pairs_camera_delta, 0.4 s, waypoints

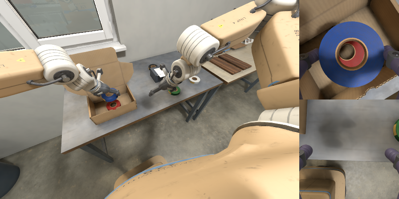R 59 -47 535, -23 22 95, 89 -35 29, 103, tips 0 -60 146, 0 59 147. L -225 -31 554, 1 17 99, 100 3 -2, 81, tips 0 53 146, 0 -45 145. Base. Head -27 50. Camera 536, 0 -64 -77

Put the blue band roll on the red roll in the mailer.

R: position x=+0 y=+0 z=+0 grip=+1 index index_x=+0 index_y=+0 index_z=+0 | L: position x=-5 y=+39 z=+56 grip=-15 thumb thumb_x=+0 thumb_y=-15 thumb_z=+0 index index_x=+0 index_y=+22 index_z=-2 | base forward=+0 left=+0 turn_left=+0.0
